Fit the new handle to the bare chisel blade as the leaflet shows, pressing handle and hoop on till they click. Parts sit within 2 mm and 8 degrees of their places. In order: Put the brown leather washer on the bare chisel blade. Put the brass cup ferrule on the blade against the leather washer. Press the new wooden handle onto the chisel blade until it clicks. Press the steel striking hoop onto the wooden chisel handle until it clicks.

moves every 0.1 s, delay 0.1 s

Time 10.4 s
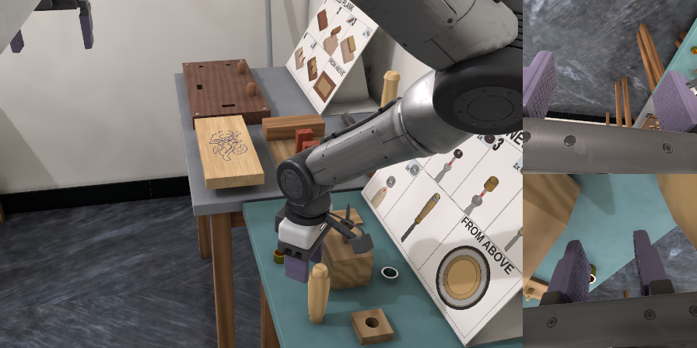C532 R517644410500600500453500412043e553540366 L418562444500600500598500520094e345529411

R490499521500491500500
R488500526500489500500
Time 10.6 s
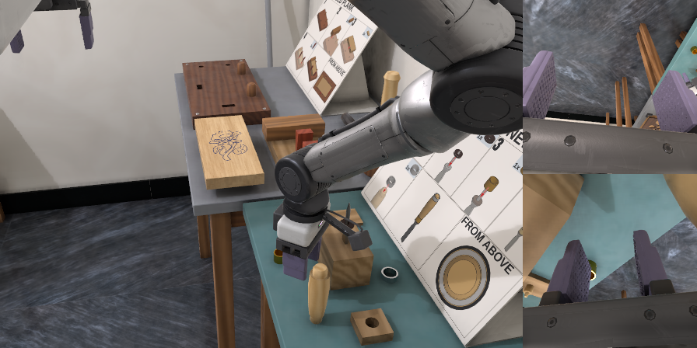C532 R516644413500600500455500411043e552541367 L418562444500600500598500520094e345529411

R489502523500490500500
R494504515500493500500
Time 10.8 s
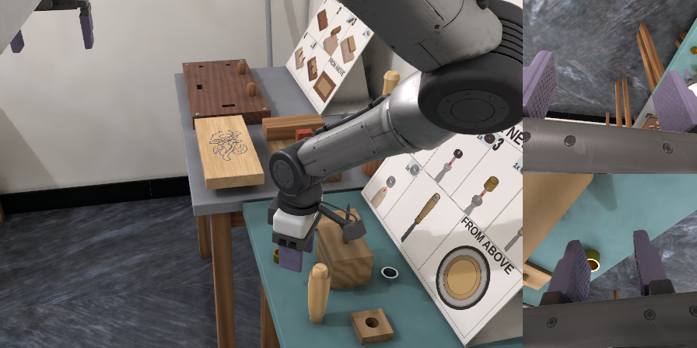C532 R513644418500600500463500407043e550543370 L418562444500600500598500520094e345529411

R498503506
hold
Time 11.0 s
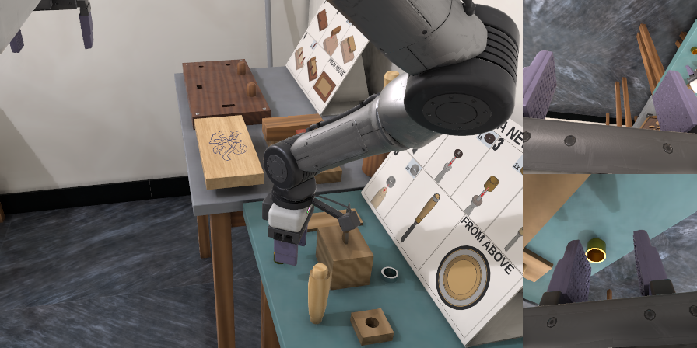C532 R512645421500600500468500405043e548544372 L418562444500600500598500520094e345529411

hold
hold
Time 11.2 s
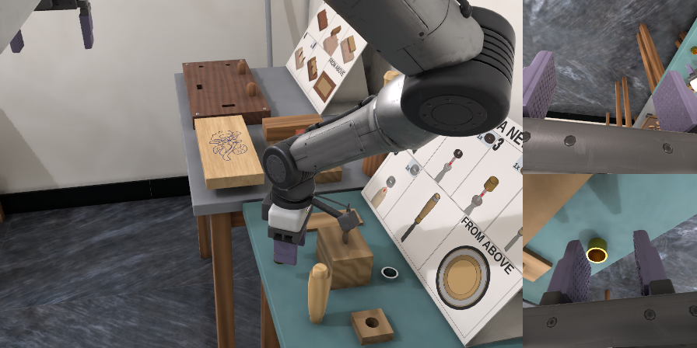C532 R511645422500600500468500405043e548545373 L418562444500600500598500520094e345529411

R496502506500505500500
R493504512500509500500
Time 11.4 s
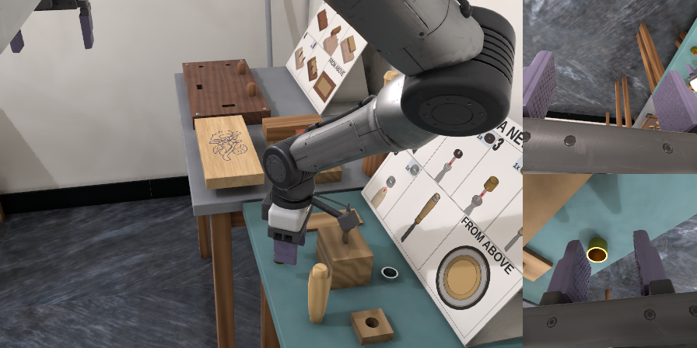C532 R511645422500600500468500405043e548545373 L418562444500600500598500520094e345529411

R490508515501512500500
R492512513500511500500
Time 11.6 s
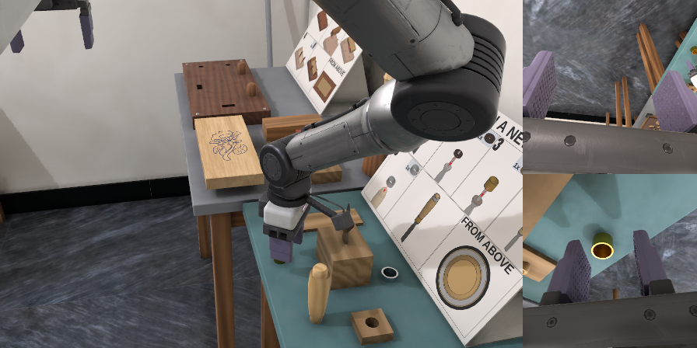C532 R510646425500600500461500408043e546546373 L418562444500600500598500520094e345529411

R495515508500507500500
R497515505
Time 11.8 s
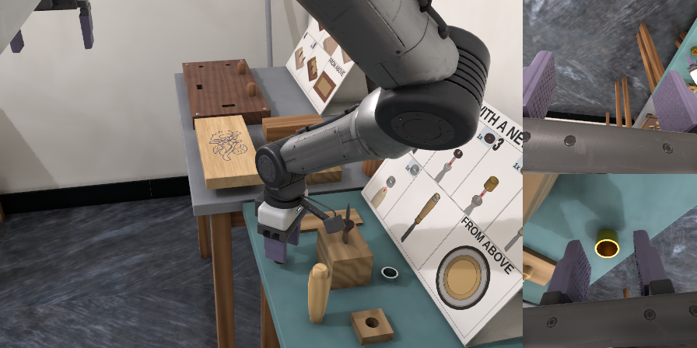C532 R508649427500600500454500411043e543549374 L418562444500600500598500520094e345529411

R499512501500501500500
R500509500
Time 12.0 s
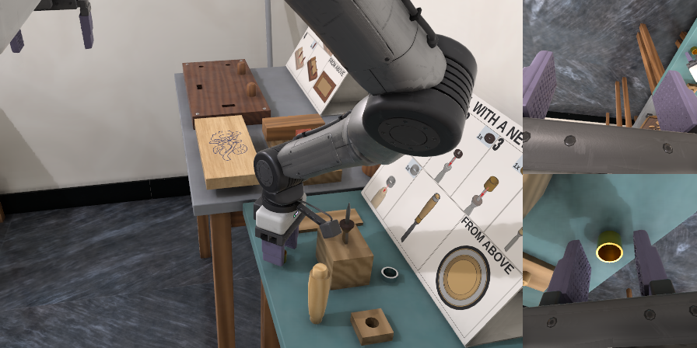C532 R508652428500600500453500412043e540552375 L418562444500600500598500520094e345529411

hold
hold
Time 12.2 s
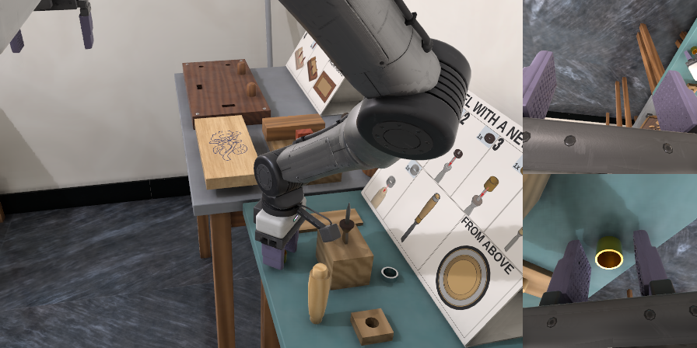C532 R508654428500600500452500412043e539553375 L418562444500600500598500520094e345529411

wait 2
R500500500500500500460
R500500500500500500460
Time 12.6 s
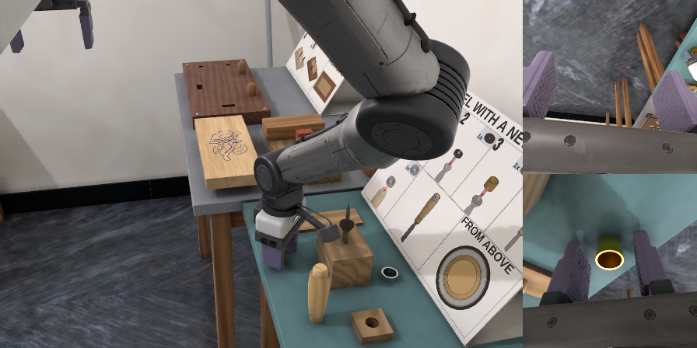C532 R508653428500600500453500412043e539553375 L418562444500600500598500520094e345529411

R500500500500500500460
hold
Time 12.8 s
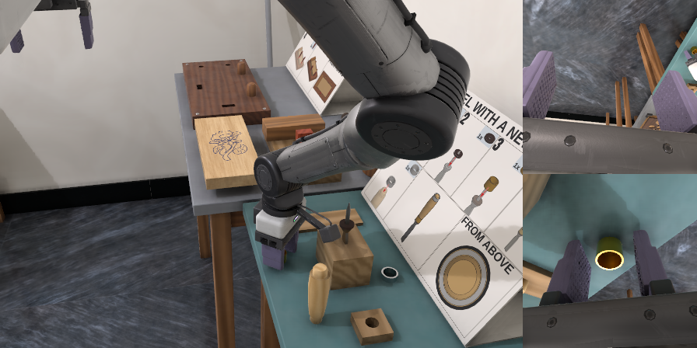C532 R508654428500600500453500412040e539553375 L418562444500600500598500520094e345529411

R500500500500500500465
hold
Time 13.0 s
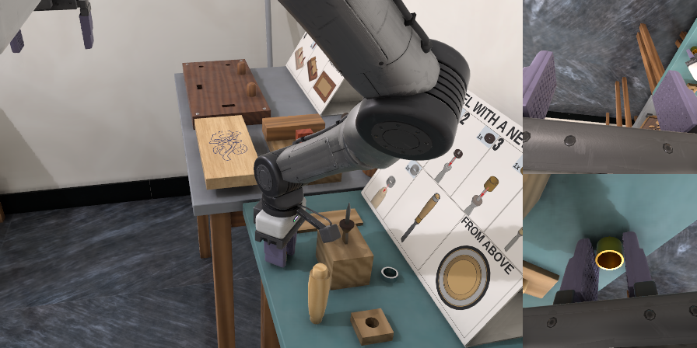C532 R508653428500600500453500412023e539553375 L418562444500600500598500520094e345529411

hold
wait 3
R500493500
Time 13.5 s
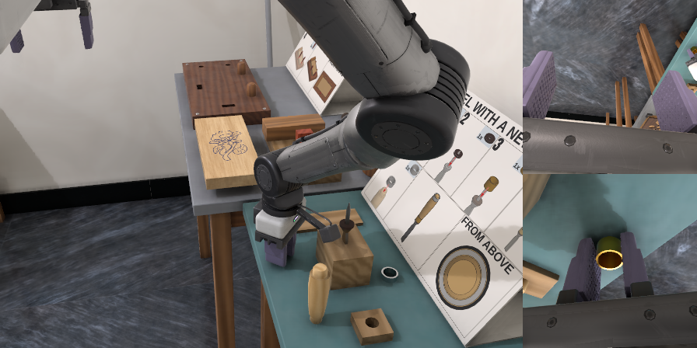C532 R508653428500600500453500412022e539553375 L418562444500600500598500520094e345529411

R501484500
R504470499
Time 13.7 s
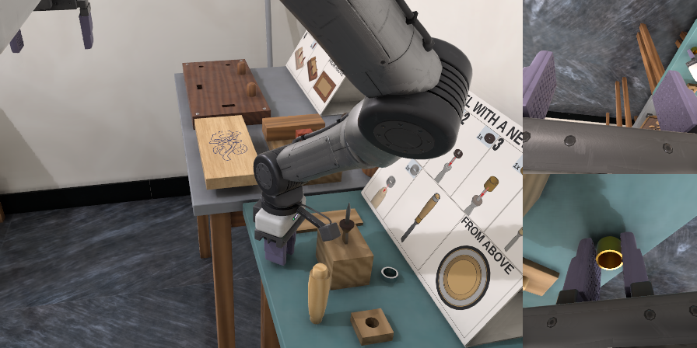C532 R507652428500600500452500412022e539553375 L418562444500600500598500520094e345529411

R508459498
R514452496
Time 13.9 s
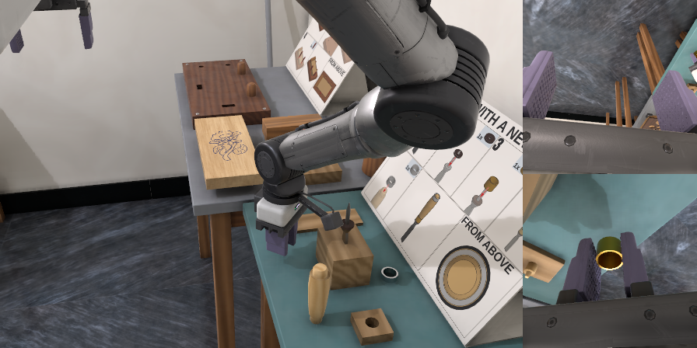C532 R508645428500600500452500412022e543549375 L418562444500600500598500520094e345529411

R521450495
R528451493
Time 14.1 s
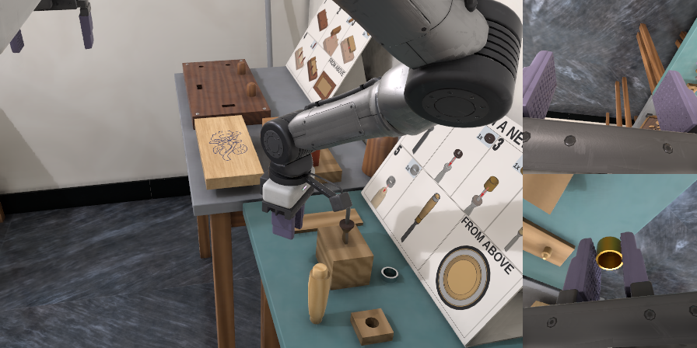C532 R511635427500600500452500412022e549543374 L418562444500600500598500520094e345529411

R534454492
R539459491
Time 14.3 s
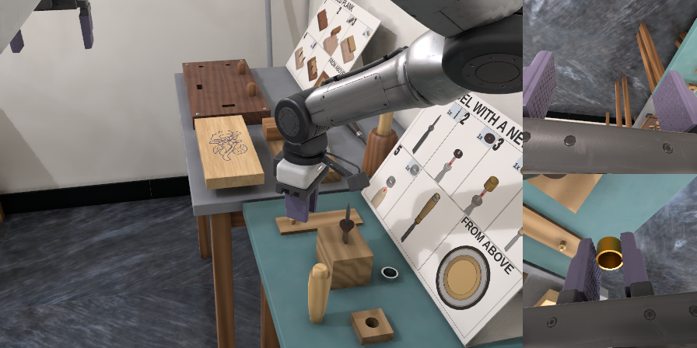C532 R518625425500600500452500412022e556533373 L418562444500600500598500520094e345529411

R540465490
R535479492
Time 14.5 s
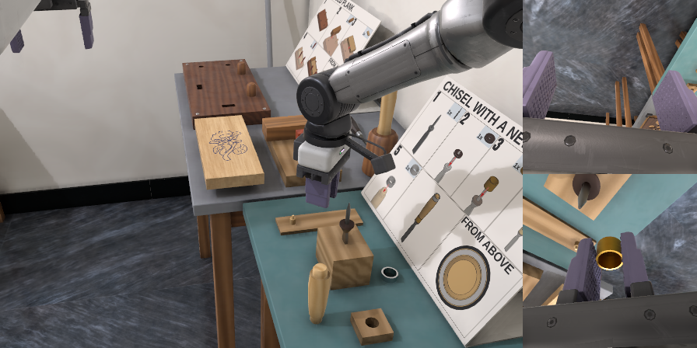C532 R526617424500600500452500412022e562522373 L418562444500600500598500520094e345529411

R526493494
R513502497
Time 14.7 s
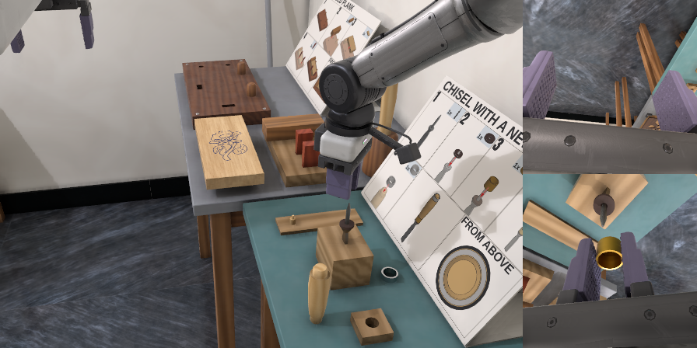C532 R533613422500600500452500412022e566512373 L418562444500600500598500520094e345529411

R505502499
R501500500
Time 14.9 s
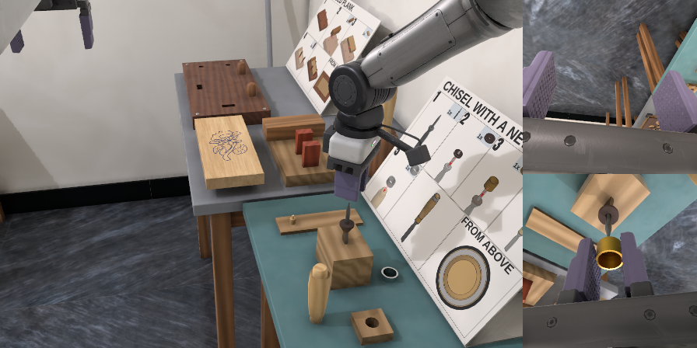C532 R535613421500600500452500412022e567510373 L418562444500600500598500520094e345529411

hold
R500501500
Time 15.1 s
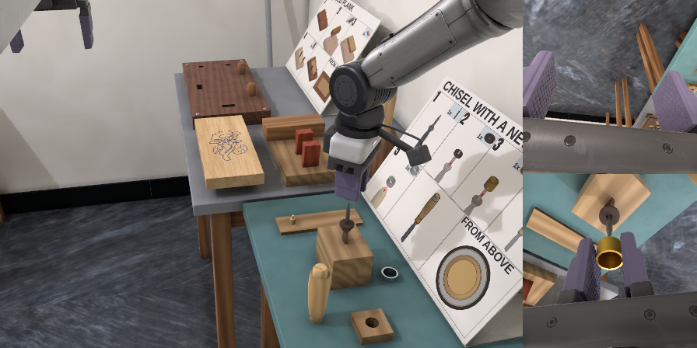C532 R535613421500600500452500412022e567509373 L418562444500600500598500520094e345529411

R500505500
R500509501
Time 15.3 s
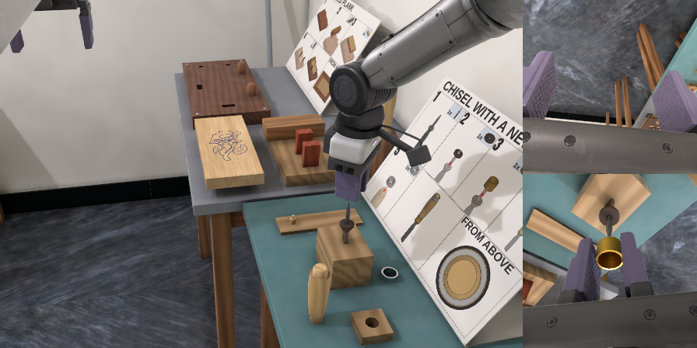C532 R535614422500600500452500412022e567510373 L418562444500600500598500520094e345529411

R500511500
R500510500
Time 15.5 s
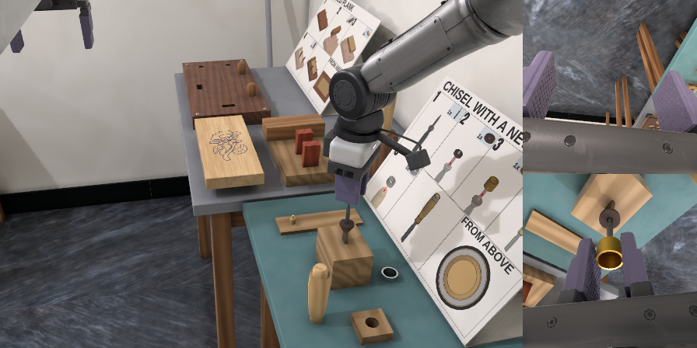C532 R535616422500600500452500412022e566511373 L418562444500600500598500520094e345529411

R501510500
R500512500
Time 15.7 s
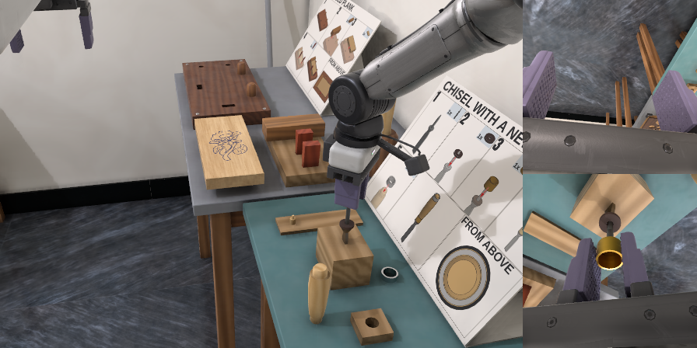C532 R535618422500600500452500412022e566513372 L418562444500600500598500520094e345529411

R500514500
R500515500
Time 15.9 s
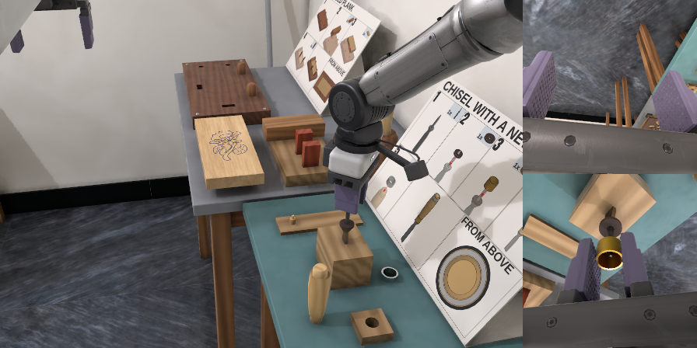C532 R535621422500600500452500412022e565516372 L418562444500600500598500520094e345529411

R500514500
R500513500
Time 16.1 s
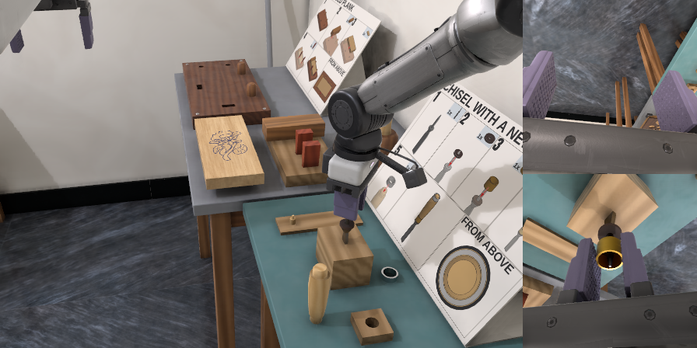C532 R535624422500600500452500412022e564519372 L418562444500600500598500520094e345529411

R500510500
R500507500
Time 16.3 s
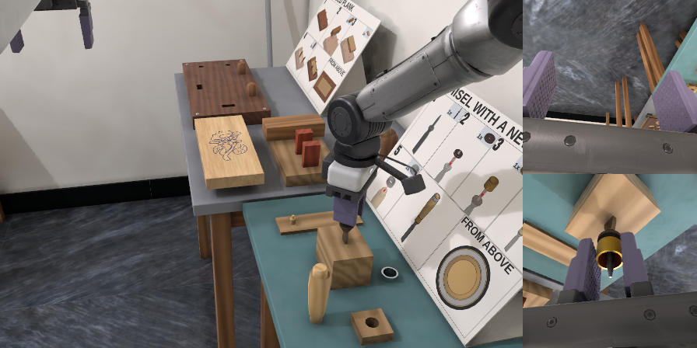C532 R535626422500600500452500412022e563521371 L418562444500600500598500520094e345529411

hold
hold
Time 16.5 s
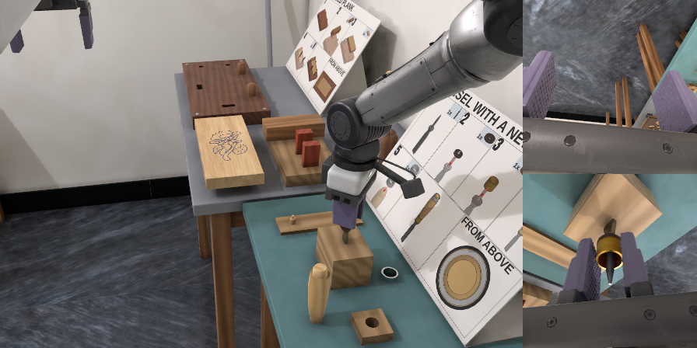C532 R535627422500600500452500412022e562523371 L418562444500600500598500520094e345529411

R500501500
hold
R500501500500500500516
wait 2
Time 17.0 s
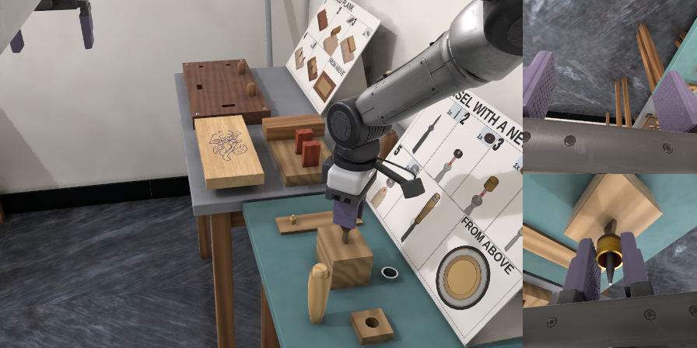C532 R535627422500600500452500412022e562523371 L418562444500600500598500520094e345529411

hold
hold
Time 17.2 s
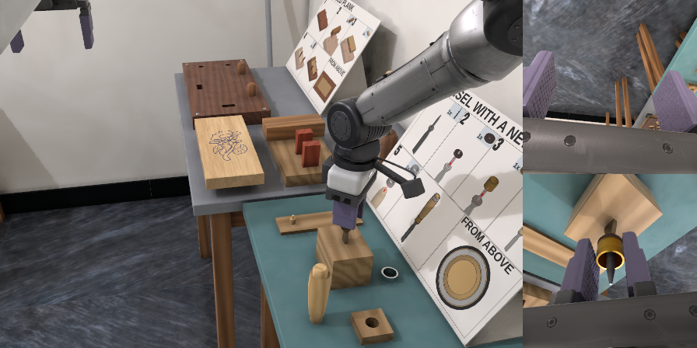C532 R535627422500600500452500412030e562523371 L418562444500600500598500520094e345529411

hold
hold
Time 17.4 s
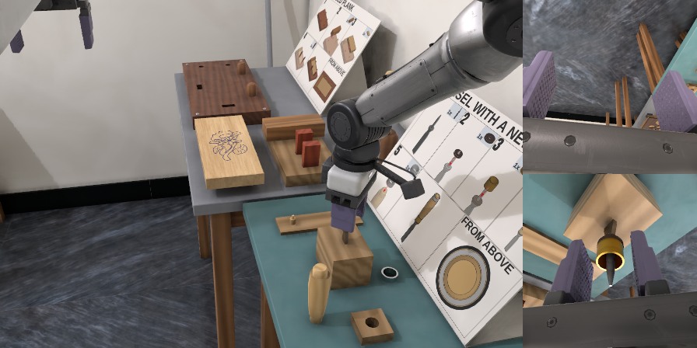C532 R535628422500600500452500412038e562523371 L418562444500600500598500520094e345529411

hold
R499489499500500500513
R498478495
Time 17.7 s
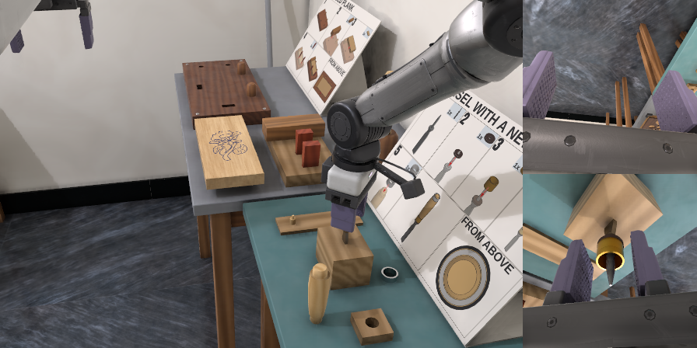C532 R535628422500600500452500412038e562523371 L418562444500600500598500520094e345529411

R494469485
R487469473
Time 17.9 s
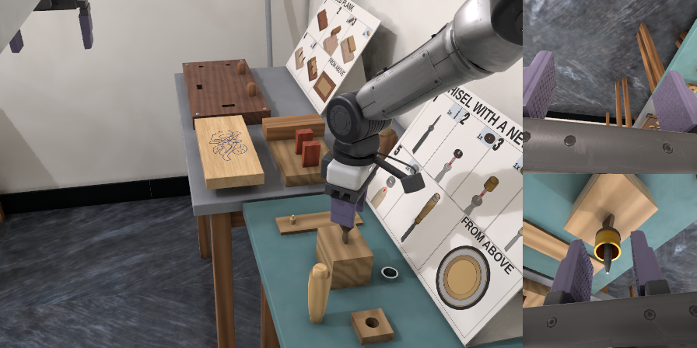C532 R535623421500600500452500412038e564519371 L418562444500600500598500520094e345529411

R481479461
R478493455
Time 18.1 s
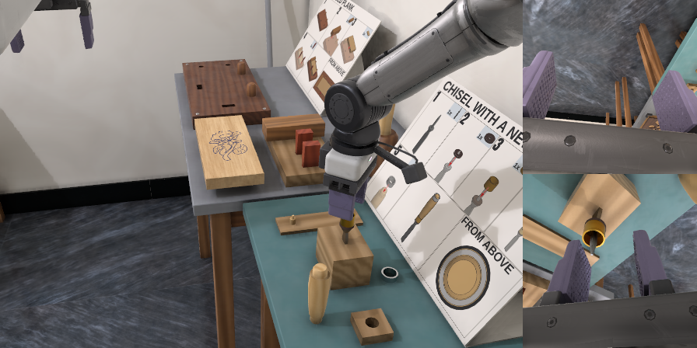C532 R532617416500600500452500412047e567511371 L418562444500600500598500520094e345529411

R477505452
R478512454
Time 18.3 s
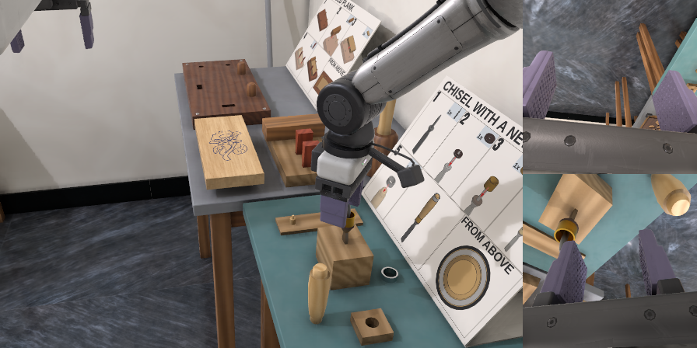C532 R528615407500600500452500412051e568507371 L418562444500600500598500520094e345529411

R484516466
R490518479
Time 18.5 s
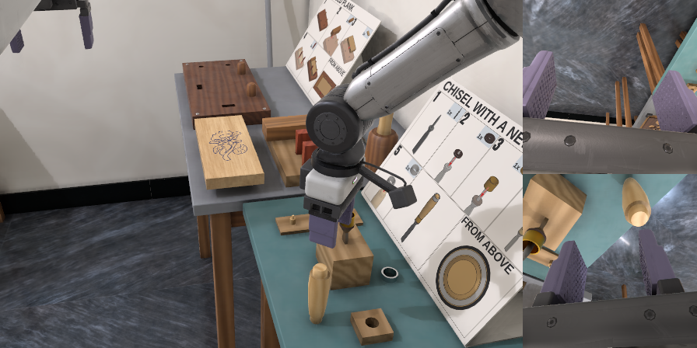C532 R524617397500600500452500412051e568508368 L418562444500600500598500520094e345529411

R496512491
hold
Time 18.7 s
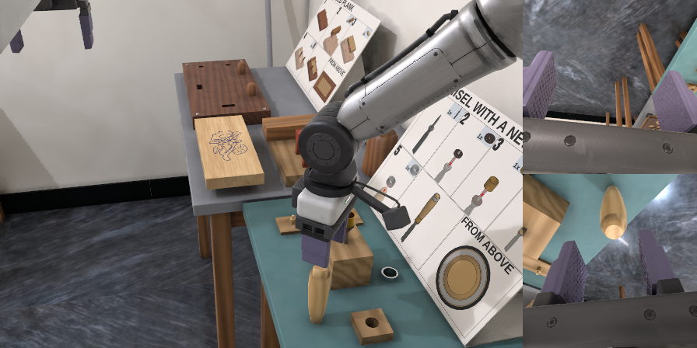C532 R521620392500600500452500412051e567512366 L418562444500600500598500520094e345529411

R500500500
hold
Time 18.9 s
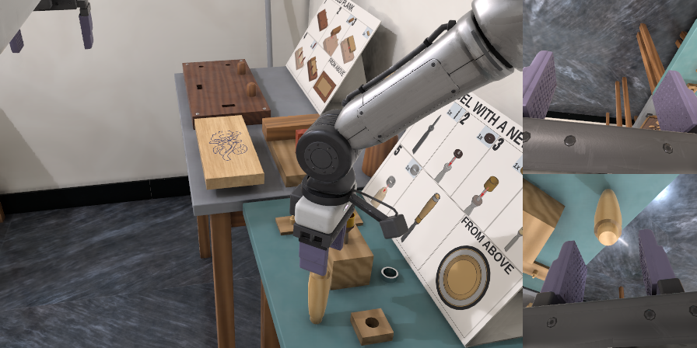C532 R521622392500600500452500412051e567513365 L418562444500600500598500520094e345529411

R500502500
R500510501
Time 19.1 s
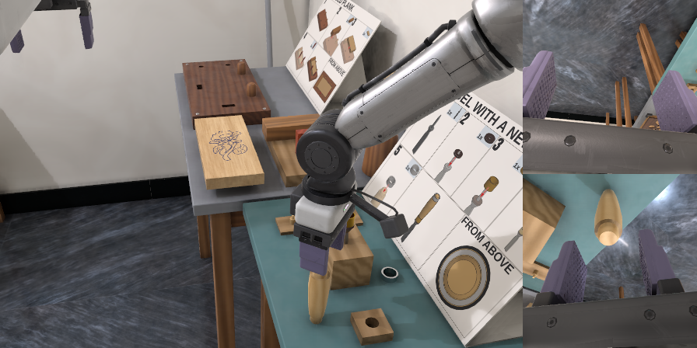C532 R521622392500600500452500412051e567513365 L418562444500600500598500520094e345529411

R500520502
R500530501
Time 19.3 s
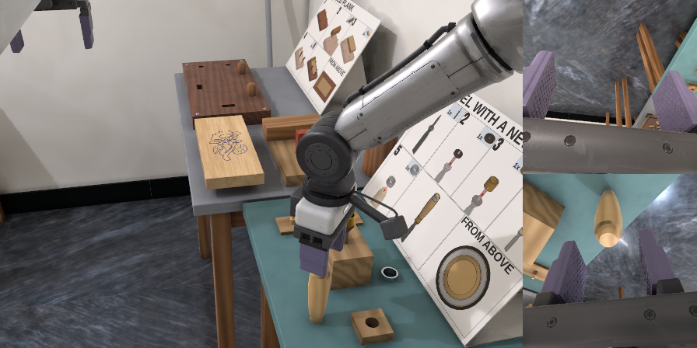C532 R521623392500600500452500412051e567515364 L418562444500600500598500520094e345529411

R500535500
R500534500
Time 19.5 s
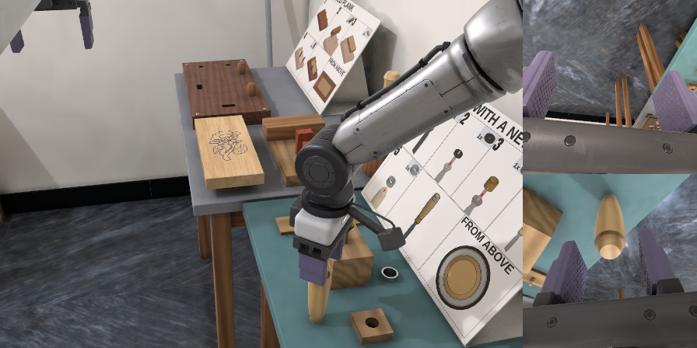C532 R521629392500600500453500412051e565520363 L418562444500600500598500520094e345529411

R500528501
R500519500501500500500
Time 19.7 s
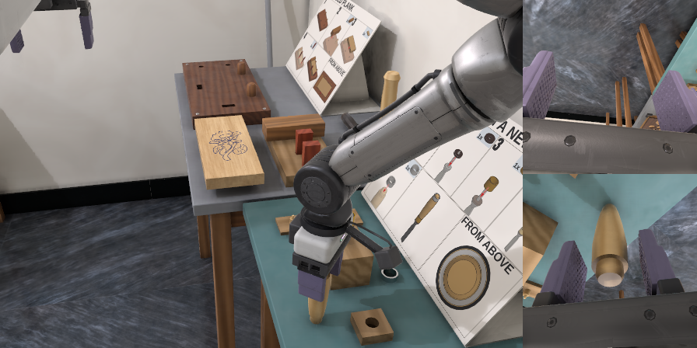C532 R521636392500600500453500412051e562526361 L418562444500600500598500520094e345529411

R500511500
R500505500
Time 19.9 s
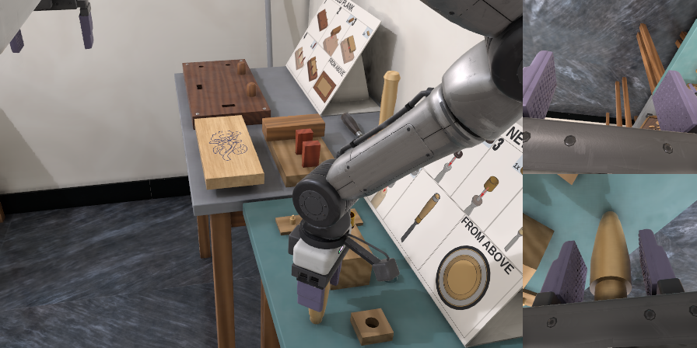C532 R521641392500600500453500412051e560530360 L418562444500600500598500520094e345529411

hold
R500500500
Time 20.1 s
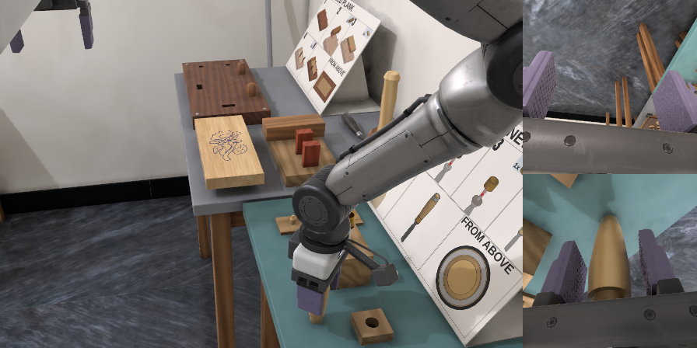C532 R521642392500600500453500412051e560531360 L418562444500600500598500520094e345529411

hold
R500500500500500500460
R500500500500500500460
R500500500500500500460
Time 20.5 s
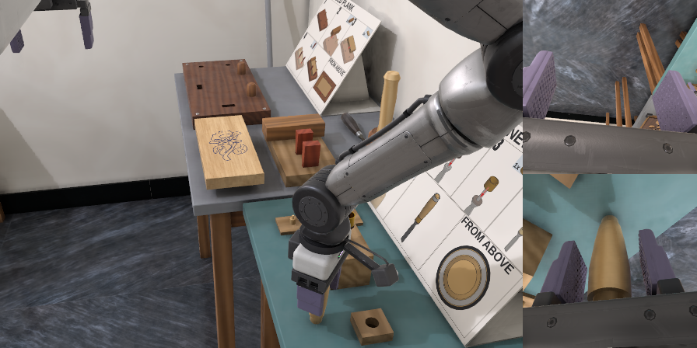C532 R521642392500600500453500412051e560531360 L418562444500600500598500520094e345529411

hold
R500499500500500500460
